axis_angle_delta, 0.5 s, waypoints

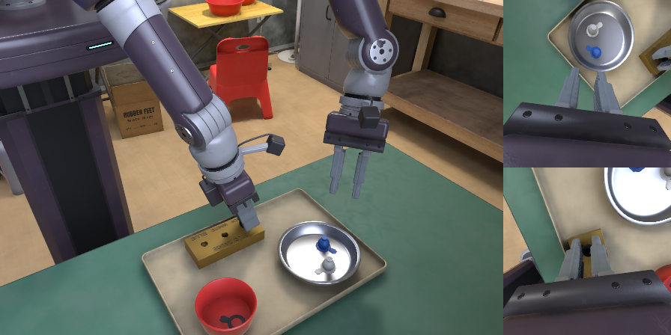R 442 171 45, 6 29 -95, 98 -20 0, 17. L 536 310 104, 21 -31 -93, -83 -56 0, 26. Camera 860 -134 531, -64 49 -59, 61 80 0

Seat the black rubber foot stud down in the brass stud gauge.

right position: 0.0 -0.1 -0.1; rotation: 0.60 -0.80 -0.06 0.1; gripper: 3.2
left position: 0.0 0.0 0.0
